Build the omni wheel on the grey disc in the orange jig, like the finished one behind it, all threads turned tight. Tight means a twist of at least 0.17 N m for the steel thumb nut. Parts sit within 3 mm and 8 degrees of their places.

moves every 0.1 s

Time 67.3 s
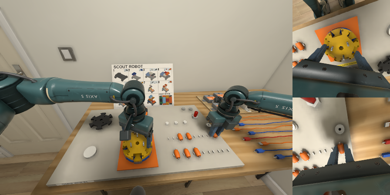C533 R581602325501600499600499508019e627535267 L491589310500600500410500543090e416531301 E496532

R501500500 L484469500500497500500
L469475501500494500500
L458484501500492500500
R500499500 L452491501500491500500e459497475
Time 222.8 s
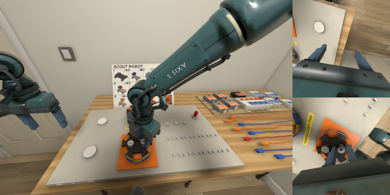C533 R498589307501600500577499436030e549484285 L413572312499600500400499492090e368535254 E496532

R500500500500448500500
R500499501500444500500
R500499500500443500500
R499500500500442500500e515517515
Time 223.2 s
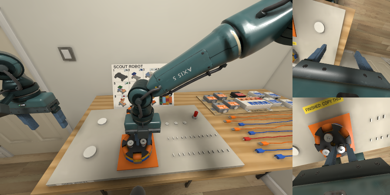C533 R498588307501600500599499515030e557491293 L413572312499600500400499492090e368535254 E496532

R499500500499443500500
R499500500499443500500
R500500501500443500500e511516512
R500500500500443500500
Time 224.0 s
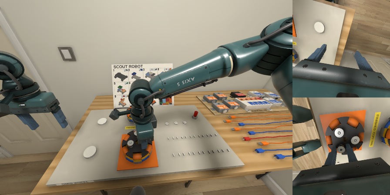C533 R498588307502600501469500595030e566506304 L413572312499600500400499492090e368535254 E496532

R500501500499443500500
R500500500500443500500
R500500499500443500500e504512505
R500500499500442500500
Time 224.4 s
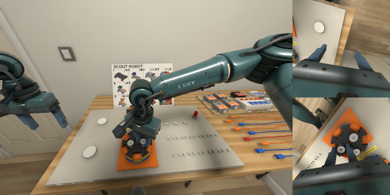C533 R498588307501600501408501538030e569512306 L413572312499600500400499492090e368535254 E496532

R500500500500442500500
R500500500500443500500e503511504
R500500500500443500500
R500500500500442500500
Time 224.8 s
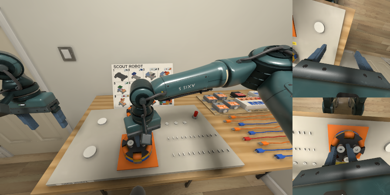C533 R498588307501600501411501455030e570518308 L413572312499600500400499492090e369535254 E496532

R501501500500443500500e502510503
R501500500500448500500
R500500500500454499500
R500500500500467499500
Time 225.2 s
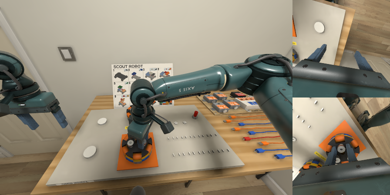C533 R498588307501600501465501406030e571522310 L413572312499600500400499492090e368535254 E496532

R500500500500483500485
R500500500500504500500
R500500500500523500500
R499500500500541500500e498489497
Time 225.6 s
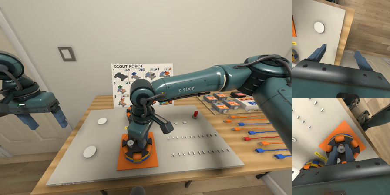C533 R498588307501600500451501413022e571523310 L413572312499600500400499492090e368535254 E496532

R499500500500552500500
R499500500500557500500
R499500500500558500490
R499500500500557500500e497487496
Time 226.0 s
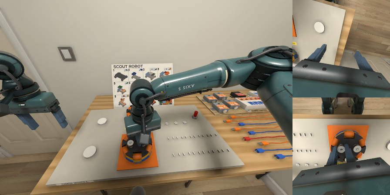C533 R498588307501600500402501480022e570518308 L413572312499600500400499492090e368535254 E496532

R499500500500557500500
R499500500500558500500
R499500500500558500500e496486494
R499500500500558500500
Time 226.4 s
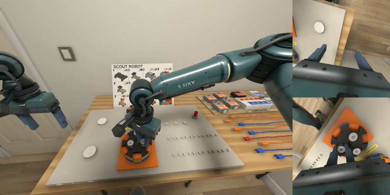C533 R498588307501600500421501562022e569512306 L413572312499600500400499492090e368535254 E496532

R499500500500558500500
R499500500500557500500e493484493
R499500501500557500500
R499500501500558500500
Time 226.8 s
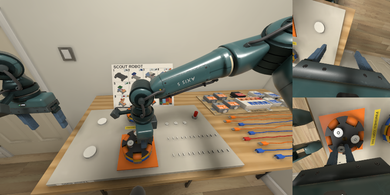C533 R498589307501600500496500600022e566506303 L413572312499600500400499492090e368535254 E496532

R499500501500558500500
R500500501500557500500e490482489
R500501501500558499500
R500501501500558499500
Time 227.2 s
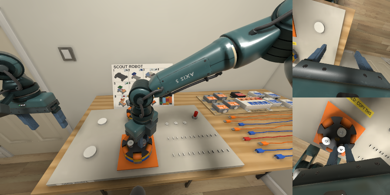C533 R498589307501600500574499568022e563499299 L413572312499600500400499492090e368535254 E496532

R500501501501557500500
R500501501501557500500e485481485
R500501500500558499500
R500501500500558499500
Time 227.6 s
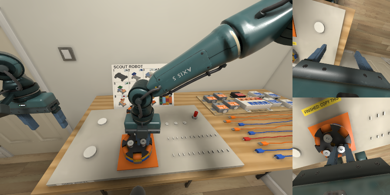C533 R498589307501600500599499487022e557491293 L413572312499600500400499492090e368535254 E496532

R500501500500557499500
R500501500500552499500
R501501500500545499500
R501501500500532499500
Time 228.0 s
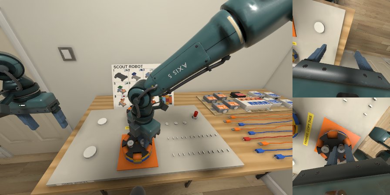C533 R498588307501600500566499425022e550485286 L413572312499600500400499492090e368535254 E496532

R501501500500520499500
R501501500500509499500
hold
hold
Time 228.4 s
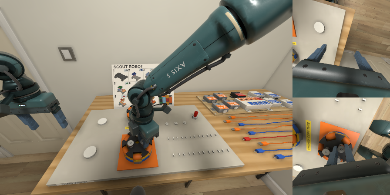C533 R498588307501600500556499417022e548484284 L413572312499600500400499492090e368535254 E496532

R500501500500487500510
R500501500500472500508
R500501500500457500500
R500499501500447500500
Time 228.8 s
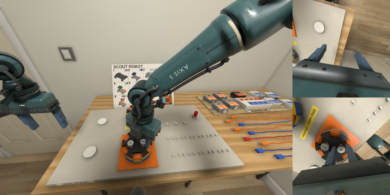C533 R498589307501600500588499452030e552487288 L413572312499600500400499492090e368535254 E496532

R500499501500443500500
R500500501500443500500
R500500500500443500500e513516514
R500500500500443500500
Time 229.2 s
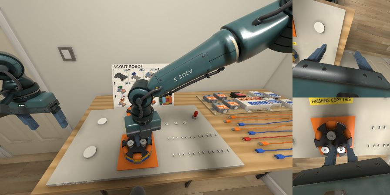C533 R498589307502600500593499536030e559494295 L413572312499600500400499492090e368535254 E496532

R499500500500443500500
R499500500500443500500
R500500500500443500500e509516510
R500500499500442500500
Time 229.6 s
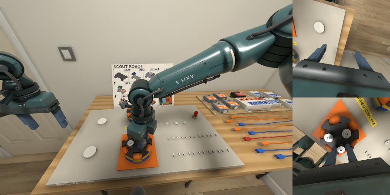C533 R498588307502600501533499594030e564501301 L413572312499600500400499492090e368535254 E496532

R500500500500442500500
R500500500499443500500e507515508
R500500500499443500500
R500500500500442500500
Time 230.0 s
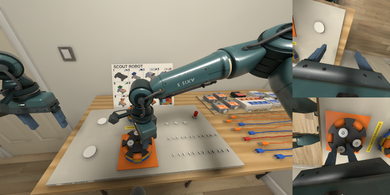C533 R498588307501600500450500586030e567508305 L413572312499600500400499492090e368535254 E496532

R500501500500442500500e505513506
R500500499500443500500
R500500499500443500500
R500500500500443500500e503512505
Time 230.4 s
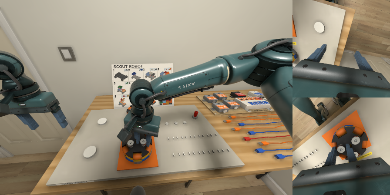C533 R498589307501600501402501518030e569515307 L413572312499600500400499492090e368535254 E496532

R500500500500442500500
R500500500500442500500
R500500500500442500500e502511503
R500500500500443500500
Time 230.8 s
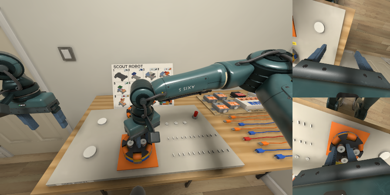C533 R498588307501600501423501436030e571520309 L413572312499600500400499492090e368535254 E496532

R500500500500448500500
R500500500500455500500e500506502
R501501500500468499500
R500500500500483499485
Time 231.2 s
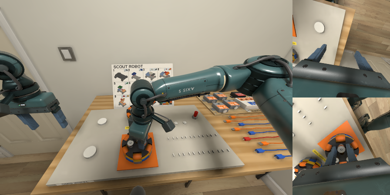C533 R498589307502600500471501404030e571523310 L413572312499600500400499492090e368535254 E496532

R500500500500504500500
R500500500500523500500
R500500500500540500500
R500500500500552500500e498489497
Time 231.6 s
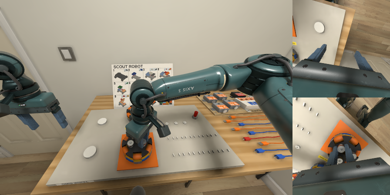C533 R498589307501600500434501424022e571522310 L413572312499600500400499492090e368535254 E496532

R500500500500557500500
R499500500500558500490
R499500500500558500500e497488496
R499500500500558500500
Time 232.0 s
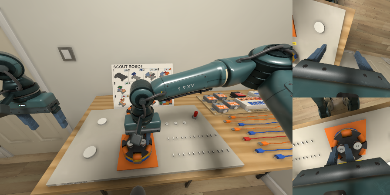C533 R498589307501600500400501501022e570517308 L413572312499600500400499492090e368535254 E496532

R499500500500558500500
R499500500500557500500e496486494
R499500500500557500500
R499500500500558500500
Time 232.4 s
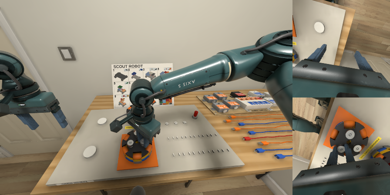C533 R498588307501600500436501577022e568511306 L413572312499600500400499492090e368535254 E496532

R499500501500558500500e493484493
R499500501500558500500
R499500501500558500500
R499500501500557500500
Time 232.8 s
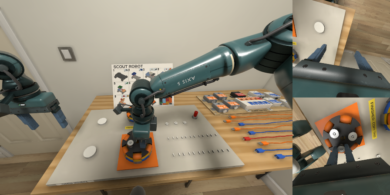C533 R498588307501600500518500598022e566505303 L413572312499600500400499492090e368535254 E496532

R499500501500557499500e490483490
R499500501500558499500
R500500501501558500500
R500501501501557500500
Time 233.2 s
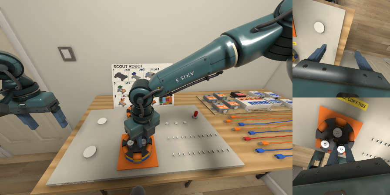C533 R498588307501600500586499550022e562498298 L413572312499600500400499492090e368535254 E496532

R500501501501557499500e485480486
R500501501501558499500
R500501501500558499500
R500501501500556499500
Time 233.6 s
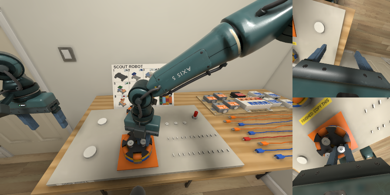C533 R498589307501600499594499467022e556490292 L413572312499600500400499492090e368535254 E496532

R500501501501552499500
R501501501501546499500
R501501501500533500500
R501501501500519500500
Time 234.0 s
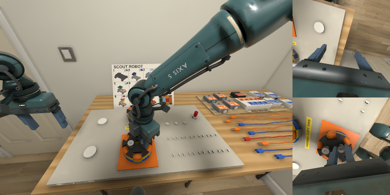C533 R498589307501600500560499420022e550485286 L413572312499600500400499492090e369535254 E496532

R501501501500509500500
hold
hold
R501501501500486499510
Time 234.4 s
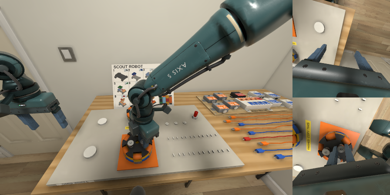C533 R498589307501600500557499418022e550485286 L413572312499600500400499492090e368535254 E496532

R500501501500472499508
R500500500500458500500
R500499499500447501500
R500500500500443500500e516515516
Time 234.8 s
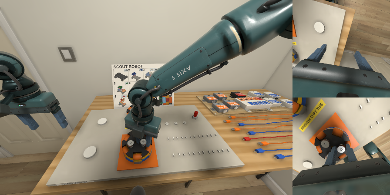C533 R498589307501600500596499472030e555489291 L413572312499600500400499492090e368535254 E496532

R499500500500443500500
R499500500500443500500
R500500500500443500500
R500500500500442500500e511517512
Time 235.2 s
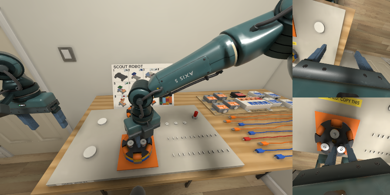C533 R498589307502600500589498545030e561497298 L413572312499600500400499492090e368535254 E496532

R499500500499442500500
R499500500499443500500
R500500500500443500500e508515509
R500500500500443500500
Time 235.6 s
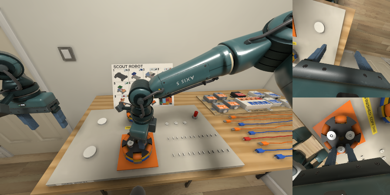C533 R498589307502600501512499599030e565504302 L413572312499600500400499492090e368535254 E496532

R499500500500443500500
R500501500500443500500e506515507
R500501499499442500500
R500500499499442500500e505513506
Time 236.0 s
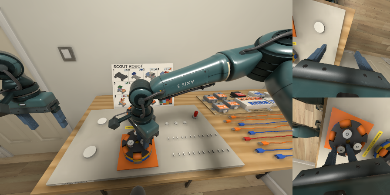C533 R498589307502600500432501573030e568511306 L413572312499600500400499492090e368535254 E496532

R500500500500443500500
R500500500500443500500
R500500500500443500500e504512504
R500500500500442500500
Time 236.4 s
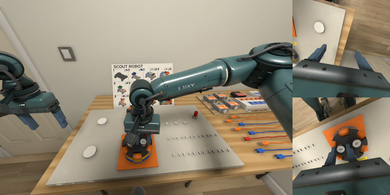C533 R498589307501600501400501496030e570516308 L413572312499600500400499492090e368535254 E496532

R501500499500442500500
R501500500500443500500e503510503
R500500500500443500500
R500500500500447500500
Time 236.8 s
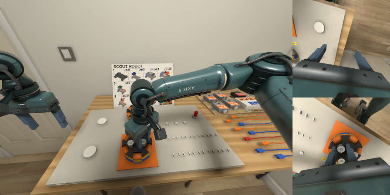C533 R498588307501600501438501422030e571521309 L413572312499600500400499492090e368535254 E496532

R500500500500454500500e501506502
R500500500500468499500
R500500500500483500485
R500500500500504500500
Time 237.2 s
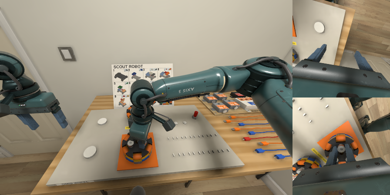C533 R498589307501600501473501404025e571524310 L413572312499600500400499492090e369535254 E496532

R500500500500524500500
R500500500500541500500
R500500500500552500500e498489497
R500500500500556500500
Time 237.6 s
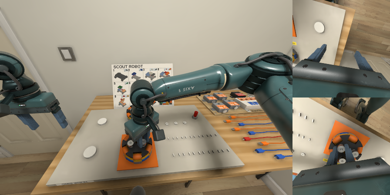C533 R498589307501600501420501440022e571521309 L413572312499600500400499492090e368535254 E496532

R499500500500558500490
R499500500500558500500e497488496
R499500500500558500500
R499500500500557500500
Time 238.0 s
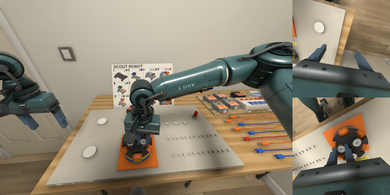C533 R498589307501600501403501523022e570516308 L413572312499600500400499492090e368535254 E496532

R499500500500557500500e496486495
R499500500500557500500
R499500501500558500500
R499500501500558500500e494485493
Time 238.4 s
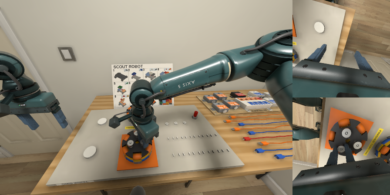C533 R498589307501600500454500589022e568511306 L413572312499600500400499492090e368535254 E496532

R499500501500558500500
R499500501500558500500
R499500501500557500500e492484492
R499500501500557500500
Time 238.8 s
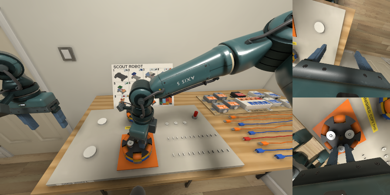C533 R498589307501600500528500596022e565504302 L413572312499600500400499492090e368535254 E496532

R499500501500558500500
R499500502501558500500
R500500502501558500500e488481486
R500500502501557500500
